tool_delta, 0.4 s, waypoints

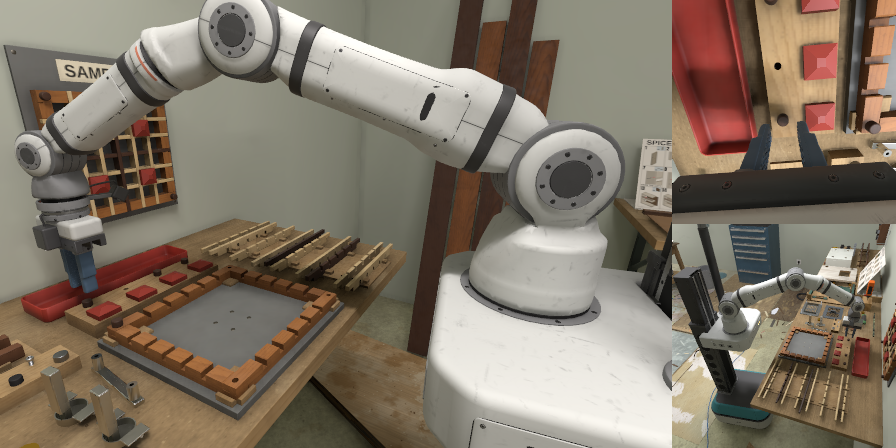R -441 294 552, 1 100 0, 89 -1 -47, 30. Base. Camera 361, 0 31 95, 100 -1 0

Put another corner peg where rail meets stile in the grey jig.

R499498534501501500500 B500500500
